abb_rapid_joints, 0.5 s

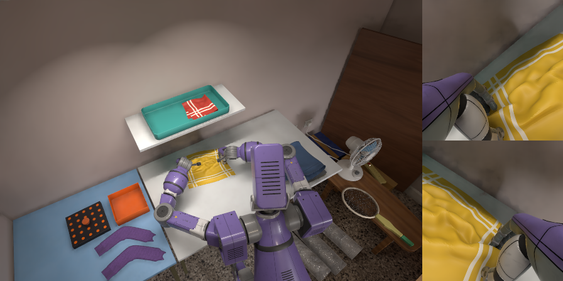R joints 133 13 -101 82 59 -66 74, 651 39 15, 2 0 -100, 100 8 2, 29, tips 16 26 123, 21 69 125, 4 71 125, -13 67 122. L joints 112 56 -71 94 56 -68 44, 649 282 15, 1 0 -100, -100 -8 -1, 33, tips 15 -25 123, 21 -71 125, 4 -74 125, -12 -71 122. Torso joints 240. Base. Camera -324 347 1329, 65 -16 -74, -27 -96 -3
T_ROB_R: MoveAbsJ [132.8,13.4,-101.3,82.2,59.3,-66.4,74.4], vmax, fine, tool0;
T_ROB_R: g_MoveTo 29.1;
T_ROB_R: Set_thumb [15.8,25.8,123.4];
T_ROB_R: Set_index [20.9,68.7,124.7];
T_ROB_R: Set_middle [4.3,71.1,124.6];
T_ROB_R: Set_ring [-12.6,66.9,121.9];
T_ROB_L: MoveAbsJ [111.8,55.9,-71.4,94.0,56.1,-67.6,44.4], vmax, fine, tool0;
T_ROB_L: g_MoveTo 33.0;
T_ROB_L: Set_thumb [15.3,-24.5,123.3];
T_ROB_L: Set_index [20.8,-70.9,125.1];
T_ROB_L: Set_middle [4.2,-74.1,124.9];
T_ROB_L: Set_ring [-12.3,-70.9,122.0];
Set_torso [239.8];
Set_base [0.0,0.0,0.0];

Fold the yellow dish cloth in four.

T_ROB_R: MoveAbsJ [132.8,13.2,-101.3,81.8,59.3,-66.3,74.3], vmax, fine, tool0;
T_ROB_R: g_MoveTo 42.3;
T_ROB_R: Set_thumb [14.6,16.1,124.1];
T_ROB_R: Set_index [20.9,73.7,125.7];
T_ROB_R: Set_middle [4.3,73.9,125.7];
T_ROB_R: Set_ring [-12.6,74.3,121.8];
T_ROB_L: MoveAbsJ [111.6,55.9,-71.4,94.1,55.3,-67.2,44.7], vmax, fine, tool0;
T_ROB_L: g_MoveTo 31.5;
T_ROB_L: Set_thumb [15.3,-23.6,124.3];
T_ROB_L: Set_index [20.9,-69.8,125.1];
T_ROB_L: Set_middle [4.2,-71.0,124.9];
T_ROB_L: Set_ring [-12.2,-65.5,122.0];
Set_base [0.0,-0.1,0.0];
